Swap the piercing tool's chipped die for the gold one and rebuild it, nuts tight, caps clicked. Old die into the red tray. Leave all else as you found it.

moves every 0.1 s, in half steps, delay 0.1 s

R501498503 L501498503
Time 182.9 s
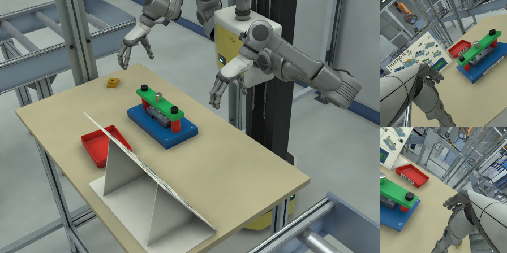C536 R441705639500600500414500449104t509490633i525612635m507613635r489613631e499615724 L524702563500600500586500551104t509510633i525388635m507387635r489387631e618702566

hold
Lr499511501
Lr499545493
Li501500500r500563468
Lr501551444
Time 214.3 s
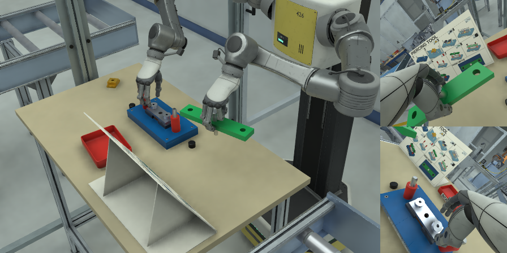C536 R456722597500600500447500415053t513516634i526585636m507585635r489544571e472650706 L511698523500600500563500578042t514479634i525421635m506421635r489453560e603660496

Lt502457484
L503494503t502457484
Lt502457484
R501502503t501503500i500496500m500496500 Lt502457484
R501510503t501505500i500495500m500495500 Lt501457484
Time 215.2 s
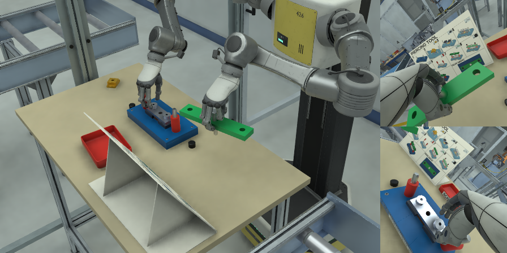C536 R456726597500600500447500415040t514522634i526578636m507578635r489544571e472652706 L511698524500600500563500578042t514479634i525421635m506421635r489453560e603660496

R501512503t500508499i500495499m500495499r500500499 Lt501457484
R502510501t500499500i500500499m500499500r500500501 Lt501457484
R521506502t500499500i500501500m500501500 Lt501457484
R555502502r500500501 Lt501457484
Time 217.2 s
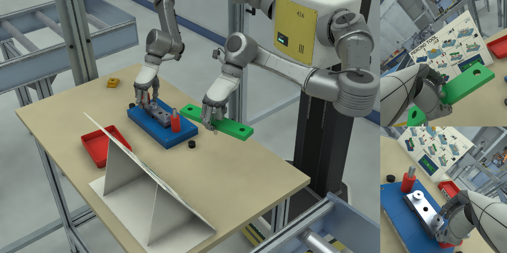C536 R454729600500600499447500415037t514524634i526578636m507576635r489544572e472654707 L511698524500600500563500578042t514479634i526421635m507421635r489453560e603660496

R558498461t500500501e493508458 Lt500457484
R511498438t500499500i500495499m501492498 Lt500457484e498496499
R454496458i500499500m500494499 Lt500457484
R420496507m500499500 Lt500457484
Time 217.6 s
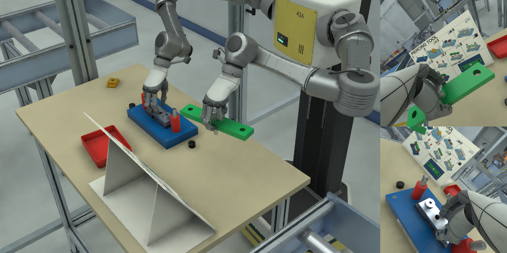C536 R460729592500600500447500415035t514525634i526576635m507577635r489544572e471655702 L511698524500600500563500578042t514479634i526421635m507421635r489453560e603660496

R442498550i500501500 Lt500457484
R487498572m500501500 Lt500457484
R553502545t502510499 Lt500457484
R582498500t500502500 Lt500457484
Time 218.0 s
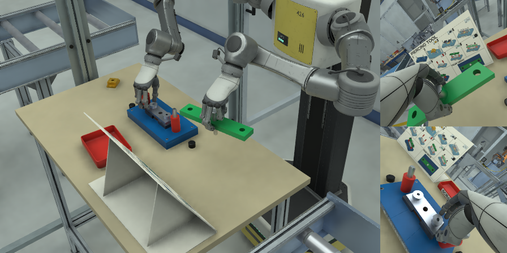C536 R454729600500600499447500415037t514524634i526578636m507576635r489545572e472654707 L510698524500600500563500578042t514479634i526421635m507421635r489453560e603659496

R558496461 Lt500457484
R510498437i499495499m501492498e490502432 Lt500457484
R454496458i500499500m501494499 Lt500457484
R420498507m500499500 Lt500457484
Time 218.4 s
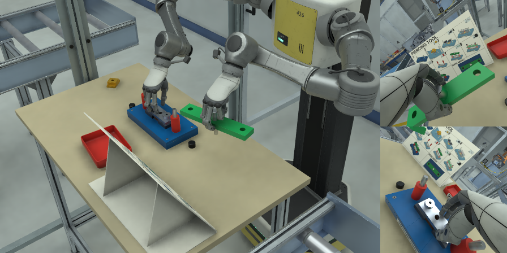C536 R458728591500600500447500415035t514525634i526576635m507576635r489544572e471655700 L511698524500600500563500578042t514479634i526421635m507421635r489453560e603659496

R442498548 Lt500457484
R489498571t502511499 Lt500457484
R554502543t502510499 Lt500457484
R582498500t500502500e499508497 Lt500457484
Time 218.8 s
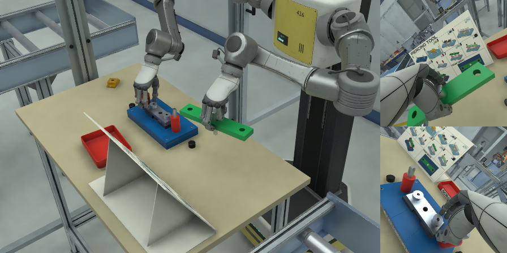C536 R454729600500600500447500415036t514524634i526578636m507576635r489545572e472654707 L510698524500600500563500578042t514479634i526421635m507421635r489453560e603659496

R560496461 Lt500457484
R511498438i499495499 Lt500457484
R452496458t500499500i500499500m501494499 Lt500457484
R418498506m500499500 Lt500457484
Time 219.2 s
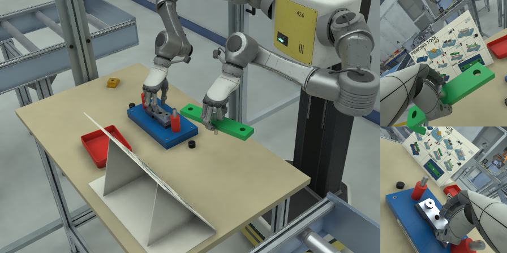C536 R460728592500600500447500415035t514525634i526576635m507577635r489544572e471655702 L511698524500600499563500578042t514479634i526421635m507421635r489453560e603659496

R442498550 Lt500457484
R489498573t502511499e509490559 Lt500457484
R553502545t502510499 Lt500457484
R582498498t500502500 Lt500457484
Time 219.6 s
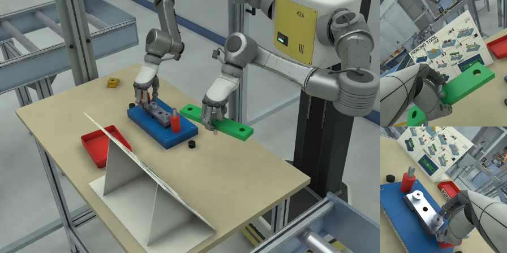C536 R454728600500600499447499415036t514524634i526578636m507576635r489545572e472654707 L510698524500600500563500578042t514479634i526421635m507421635r489453560e603659496

R560498461 Lt500457484
R511498438i499495499 Lt500457484
R452496458i500499500m501494499 Lt500457484
R419498505m500499500e500486489 Lt500457484
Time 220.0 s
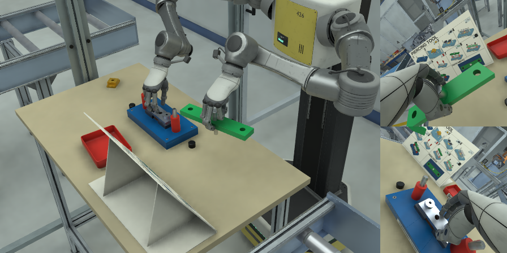C536 R460728592500600500447500415035t514525634i526576635m507577636r489544572e471656703 L511698524500600499563500578042t514479634i526421635m507421635r489453560e603659496

R442500550 Lt500457484
R489498573m500501500 Lt500457484
R553502545t502511499 Lt500457484
R582498500t500503500 Lt500457484
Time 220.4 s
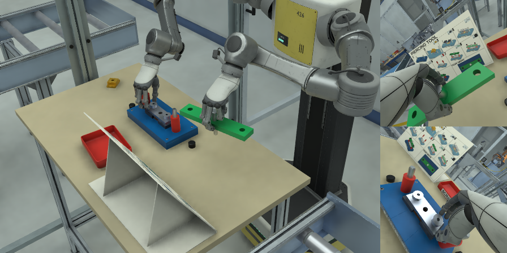C536 R454728600500600499447500415037t514524634i526578636m507576636r489544572e472654707 L511698524500600500563500578042t514479634i526421635m507421635r489453560e603659496

R560496461t500500499 Lt500457484
R511498438t500498500m501492498 Lt500457484
R474496445m500494499e493496435 Lt500457484
R477498472m500499500 Lt500457484
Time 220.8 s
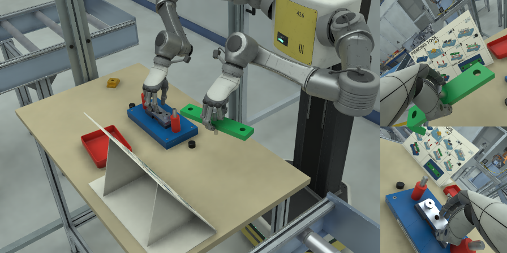C536 R460728592500600500447500415035t514525634i526576636m507577635r489544572e471656703 L511698524500600499563500578042t514479634i526421635m507421635r489453560e603659496

R491498494500500500500 Lt500457484
Lt500457484
Lt500457484
R483496515 Lt500457484
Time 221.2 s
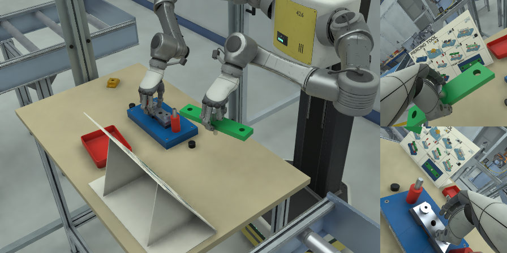C536 R458728590500600500447500415036t514524634i526576636m507576635r489544572e471655698 L511698524500600500563500578042t514479634i526421635m507421635r489453560e603659496

R444498538 Lt500457484
R450498558 Lt499457484
R484498573t501508500 Lt499457484
R550502543t502510499 Lt499457484
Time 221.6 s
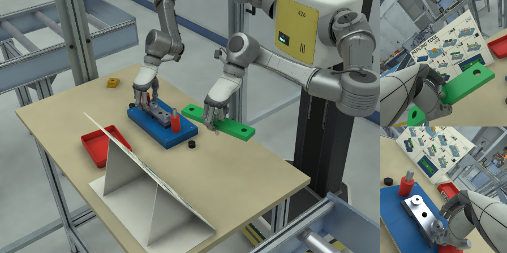C536 R452728597500600500446500416039t514521634i526576636m507576635r489544572e472654704 L512698523500600500563500578042t514479634i526421635m507421635r489453560e603659496

R580500499t501503500 Lt499457484
R560498461t500500499i499496499e493508458 Lt499457484
R511498438t500499500i499495499e491502430 Lt499457484
R455496456i500499500m500494498e494492448 Lt499457484
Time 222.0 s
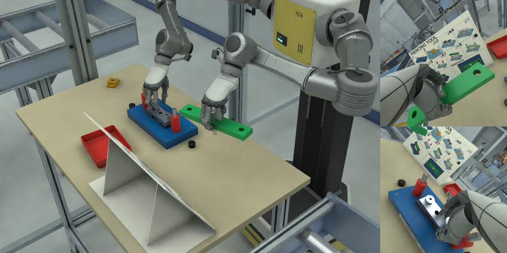C536 R462728596500600500447500415036t514525634i526577635m507578636r489544572e472655706 L511698524500600499563500578042t514479634i526421635m507421635r489453560e603659496

R421498505m500499499 Lt499457484
R442500550i500501500 Lt499457484
R489498573m500501501 Lt499457484
R553502545t502510499 Lt499457484
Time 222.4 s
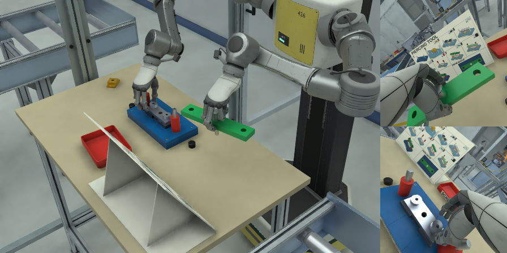C536 R452728597500600500446500416039t514521634i526576635m507576635r489544572e472653704 L511698524500600500563500578042t514479634i526421635m507421635r489453560e603659496

R582498500t500502500 Lt499457484
R558498461r500499499 Lt499457484
R510498437i500494499m501491498e490504432 Lt499457484
R452496458i500499500m500494498e494494448 Lt499457484
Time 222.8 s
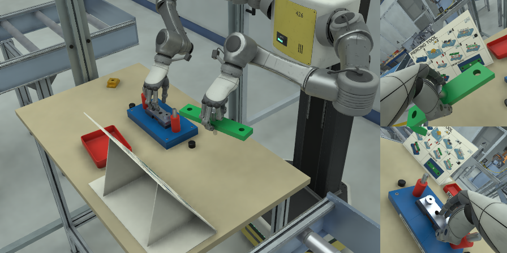C536 R462728595500600500447500415036t514525634i526577635m507579636r489543571e472656706 L511698524500600500563500578042t514479634i526421635m507421635r489453560e603659496

R420498507m500499499e500488494 Lt499457484i498522493
R444500551 Lt499457484
R489498571t502511499 Lt499457484
R554502543t502510499 Lt499457484
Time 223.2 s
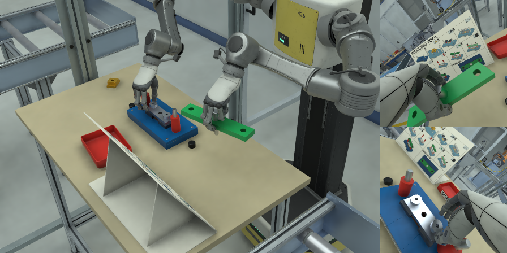C536 R452728598500600500446500416039t514521635i526577635m507576635r489543571e472653704 L511698524500600500563500578042t514479634i526421635m507421635r489453560e603659496

R582496498t500502500 Lt499457484
R560496461 Lt499457484
R511498438i500495499e491504430 Lt499457484
R452496458t500499500i500499500m500494499 Lt499457484
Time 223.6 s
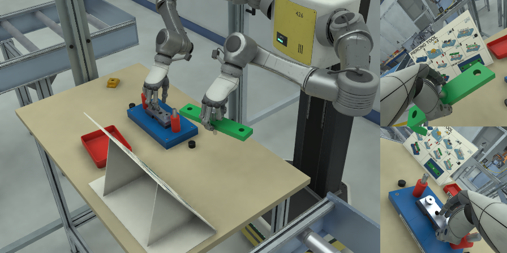C536 R463728595500600500447500415036t514526634i526577635m507578635r489543571e472655706 L511698524500600499563500578042t514479634i526421635m507421635r489453560e603659496

R418498506m500499500 Lt499457484
R442498550 Lt499457484
R490498574t502510499 Lt499457484
R554500543t502509499 Lt499457484
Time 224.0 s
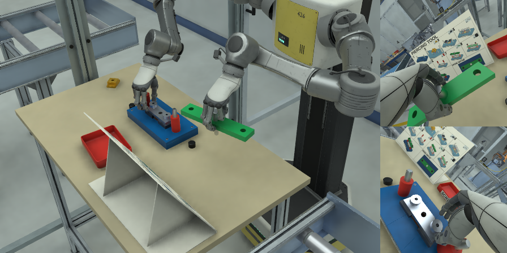C536 R452728597500600500446501416039t514521635i526576636m507576635r489543571e472654704 L511698524500600500563500578042t514479634i526421635m507421635r489453560e603659496

R582498500t500502500e498506493 Lt499457484
R558498461 Lt499457484
R509500439 Lt499457484
R451500459m500495499 Lt499457484
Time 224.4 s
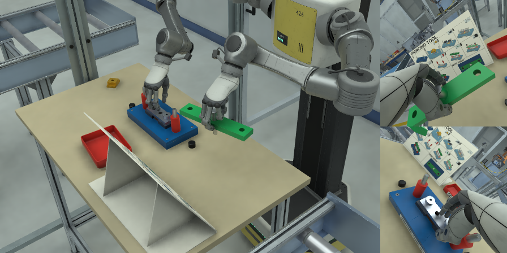C536 R463728595500600500447500415036t514525634i526577636m507578635r489543571e472654706 L511698524500600500563500578042t514479634i526421635m507421635r489453560e603659496

R418498506m500499500 Lt499457484
R442498550 Lt499457484
R494498571t502512499m500501500 Lt499457484
R543502549t502509499e507500542 Lt499457484
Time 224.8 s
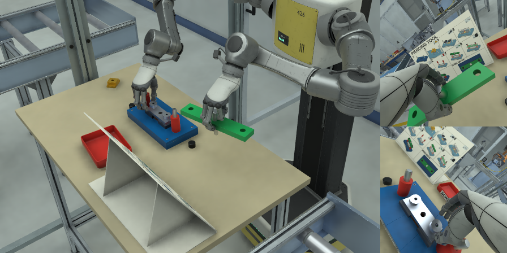C536 R453728599500600500447500415037t514523634i526577636m507576635r489543571e472654707 L511698524500600500563500578042t514479634i526421635m507421635r489453560e603659496

R544496515t500502500 Lt499457484
R521498489 Lt499457484
R501498481t500499500i499493499m500498500 Lt499457484
R491498486i499495499 Lt499457484
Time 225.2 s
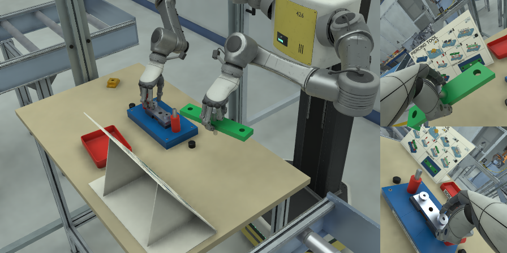C536 R457728599500600500447500415037t514525634i526578636m507579635r489543571e472654709 L511698524500600500563500578042t514479634i526421635m507421635r489453560e603659496

Ri500499500m500498500 Lt499457484
Ri500501500 Lt499457484
R502498501 Lt499457484
Lt499457484
Rt500503500i500496500m500497500 Lt499457484
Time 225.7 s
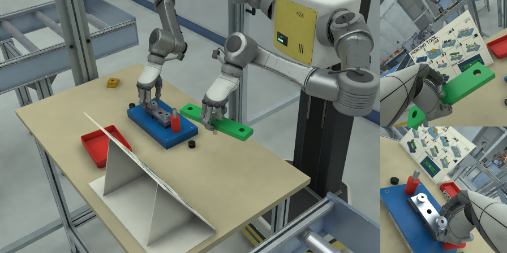C536 R456728598500600500447500415035t514525634i525576635m507576635r489543571e472654706 L511698524500600500563500578042t514479634i526421635m507421635r489453560e603659496

R502498501t501505500m500495500 Lt499457484
Ri500496500m500495500 Lt499457484
Rt501504500i500495500m500495500 Lt499457484
Rt501504500m500495500 Lt499457484
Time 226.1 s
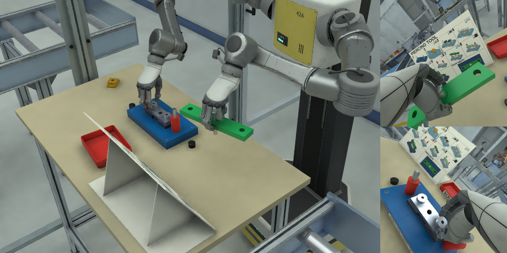C536 R456728597500600500447500415027t515529634i525572635m507572635r489543571e472654706 L511698524500600500563500578042t514479634i526421635m507421635r489453560e603659496

Rt500499500i500495500m500499500 Lt500457484
Rt500503499i500499500m500498499 Lt500457484
Rt501512497i499496499m500494498r500501498 Lt500457484
Rt502520494i499493497m499491496r500500497 Lt500457484
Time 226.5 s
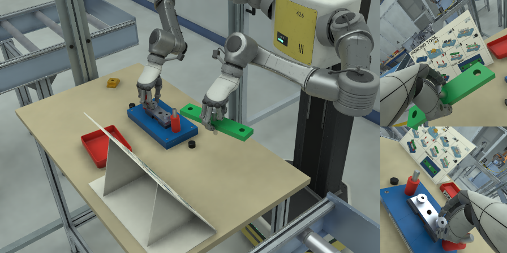C536 R456728597500600500447500415024t515529634i526569636m507570636r489543571e472654706 L511698524500600500563500578042t514479634i526421635m507421635r489453560e603659496

Rt501516496i499494498m499493497r500500497 Lt500457484
R501496503t501515496i499493498m500492497r500500497 Lt500457484
R502492501t501514496r500500497 Lt500457484
R502484501t501514496r500500497 Lt500457484
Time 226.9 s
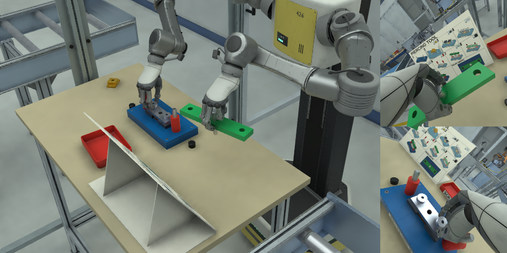C536 R456728598500600500447500415021t515531634i526569635m506569635r489544567e472654706 L511698524500600500563500578042t514479634i526421635m507421635r489453560e603659496

R504474501t501515496r500501497 Lt500457484
R516478513500506500500t501515496r500501497 Lt500457484
R539490532500514500500t501515496r500501497 Lt500457484
R561510548500522500500t501515496 Lt500457484
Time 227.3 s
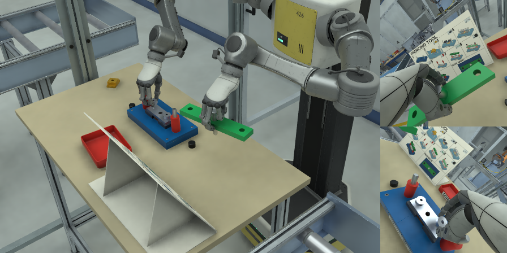C536 R457724598500600500446500416021t515531634i526568635m507569635r489544563e472652707 L511698524500600500563500578042t514479634i526421635m507421635r489453560e603659496

R571528556500526500500t501517496i499492498m499491497r500501498e504526523 Lt500457484
R574540557500528500500t501519494i499491497m499490496 Lt500457484
R575544555500528500500t502521494i498490497m499488496r500502499 Lt500457484
R571550554500528500500t502521494i498490497 Lt500457484
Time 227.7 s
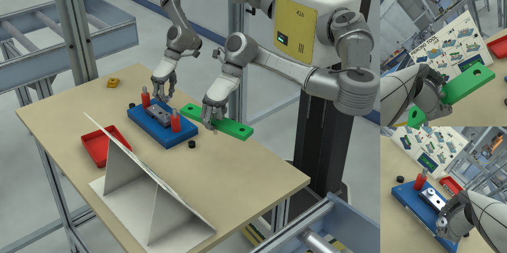C536 R472730610500600499430499429021t515532634i526568635m506569635r489546560e473660715 L511698524500600500563500578042t514479634i526421635m507421635r489453560e603659496

R562554546503524499500t501521493 Lt500457484
R545548533503516499500t501521493m500489495 Lt500457484
R524530516t501521493e499522491 Lt500457484
R509518506t501520494 Lt500457484
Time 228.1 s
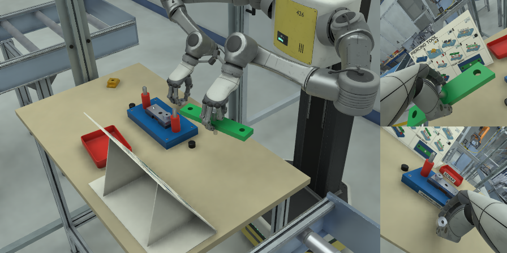C536 R482739617500600500420500440021t515532634i525568635m506569636r489547560e474668715 L511698524500600500563500578042t514479634i526421635m507421635r489453560e603659496

R502514501t501520493 Lt500457484
R502510501t501520493 Lt500457484
Rt501520493 Lt500457484
Rt501521494 Lt500457484
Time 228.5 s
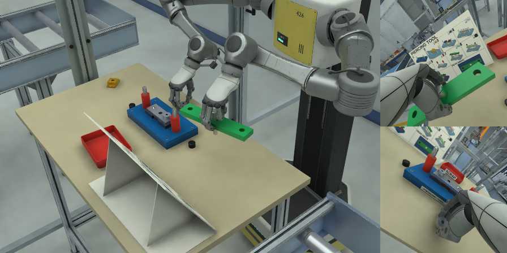C536 R483743618500600500420500440021t515532634i525568635m507569635r489547560e474670715 L511698524500600500563500578042t514479634i526421635m507421635r489453560e603659496

R501498503t501521494 Lt500457484
Rt501521494 Lt500457484
Rt501521494 Lt500457484
Rt501521493 Lt500457484
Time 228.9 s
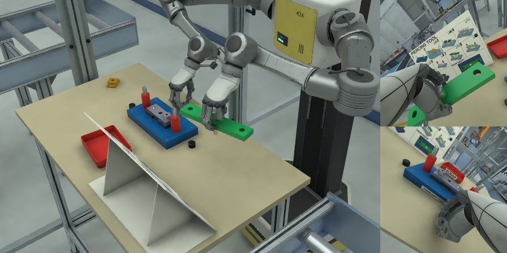C536 R483743618500600500420500440021t515531634i525568635m507569635r489547560e474670715 L511698524500600500563500578042t514479634i526421635m507421635r489453560e603659496

R501498503t501521493 Lt500457484
Rt501521493 Lt500457484
Rt501521493 Lt500457484
R502498501t501521493 Lt500457484
Rt501521494 Lt500457484
Rt500516496i499493498m500492497 Lt500457484
Rt500505499i500498499m500497499 Lt500457484
Rt500500499i500501500m500501500 Lt500457484
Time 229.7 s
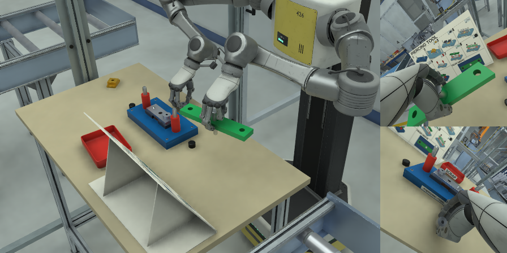C536 R483743618500600500420500440021t515531634i525568635m507569635r489547560e474670715 L511698524500600500563500578042t514479634i526421635m507421635r489453560e603659496

R501496503t500500499 Lt500457484
Rt500500499i500501500m500501500 Lt500457484
Rt500499500i500501500 Lt500457484
Rt500498500i500503500m500503500 Lt500457484
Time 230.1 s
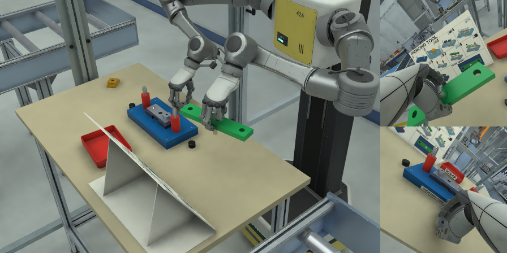C536 R483743618500600500420500440025t515529634i526570635m507571636r489547560e474670715 L511698524500600500563500578042t514479634i526421635m507421635r489453560e603659496

Rt499494500i500506500m500507499r500499503 Lt500457484
R502496501t499496500m500505499r500497506 Lt500457484
R502482501m500503500r500497507 Lt500457484
R503466499r500498507 Lt500457484
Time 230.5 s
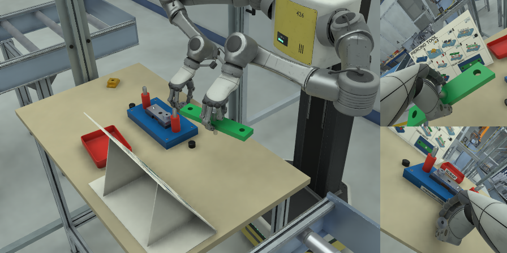C536 R483743618500600500420500440035t514525634i526575635m507576635r489545563e474670715 L511698524500600500563500578042t514479634i526421635m507421635r489453560e603659496

R497450486500504500500 Lt500457484
R492442467500510500500r500500503 Lt500457484
R481446443500514500500e485466434 Lt500457484
R475458426500518500500e484476414 Lt500457484
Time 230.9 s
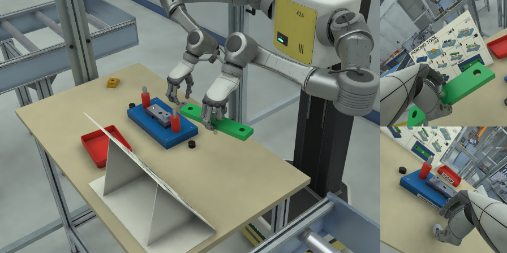C536 R481734614500600500418500443036t514524634i526576635m507577635r489543570e473665712 L511698524500600499563500578042t514479634i526421635m507421635r489453560e603659496

R473466416500520500500e488482405 Lt500457484
R473470416500522500500 Lt500457484
R473468416499522502500 Lt500457484
R474472419499522502500 Lt500457484
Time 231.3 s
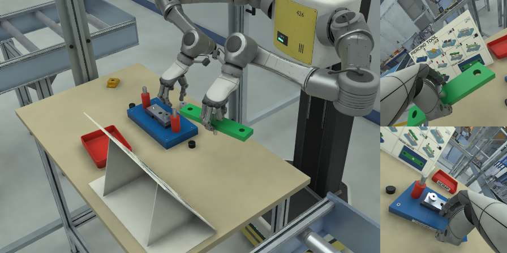C536 R475727598501600500411501455036t514524634i526576635m507577635r489544571e470660694 L511698524500600500563500578042t514479634i526421635m507421635r489453560e603659496

R475484426499520502500 Lt500457484
R478500436499516502500 Lt500457484
R487522461499510502500e507518449 Lt500457484
R496536488e504524478 Lt500457484
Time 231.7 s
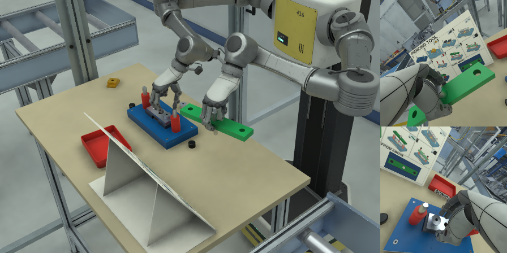C536 R470724582501600501405501468036t514524634i526576635m507577635r489544571e471660676 L511698524500600500563500578042t514479634i526421635m507421635r489453560e603659496

R500530504e501518496 Lt500457484
Re501512498 Lt500457484
Lt500457484
Lt500457484
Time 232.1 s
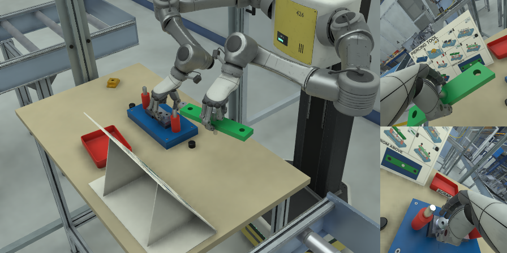C536 R469729580500600501405501469036t514524634i526576635m507577635r489544571e472663674 L511698524500600500563500578042t514479634i526421635m507421635r489453560e603659496

R496498505 Lt500457484
R473498519 Lt500457484
R458498537497500501500 Lt500457484
R496498548e494496538 Lt500457484
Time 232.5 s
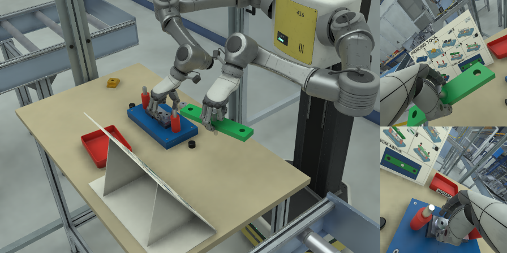C536 R467729581500600501405501469037t514523634i526576635m507577635r489544571e471663675 L511698523500600500563500578042t514479634i526421635m507421635r489453560e603659496

R550498537t500502500 Lt500457484
R565496482 Lt500457484
R543496429 Lt500457484
R497498415 Lt500457484
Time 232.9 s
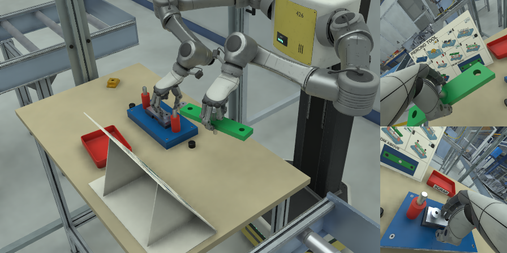C536 R471729586499600499405499470037t514525634i525579636m507577635r489544571e471663679 L511698524500600499563500578042t514479634i526421635m507421635r489453560e603659496

R457498446i500493499e508498458 Lt500457484
R444496517i500499500m500497499e494488526 Lt500457484
R461494577 Lt500457484
R504498594 Lt500457484
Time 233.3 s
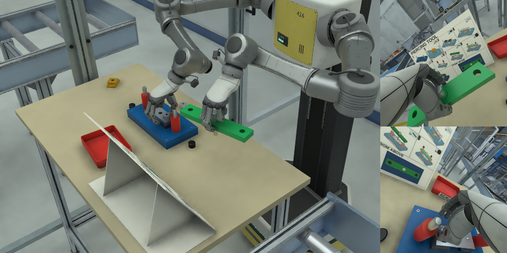C536 R466729574501600500405500469039t514522634i526576635m507577635r489544571e472663671 L511698523500600500563500578042t514479634i526421635m507421635r489453560e603659496

R544498562t502511499 Lt501457484
R561500487t501504500 Lt501457484
R543498424t500501500e514506415 Lt501457484
R498498411t500499500e514500420 Lt501457484
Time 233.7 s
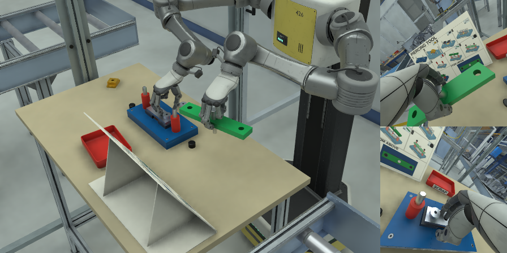C536 R471729586500600499405499470035t514526634i525578636m506576635r489544571e471664679 L510698525500600499563500578042t514479634i526421635m507421635r489453560e603659497

R457498445i500493499m501499500e508498458 Lt501457484
R445496519i500499500e494500526 Lt501457484
R460492579e486496574 Lt501457484
R503498596e487498570 Lt501457484
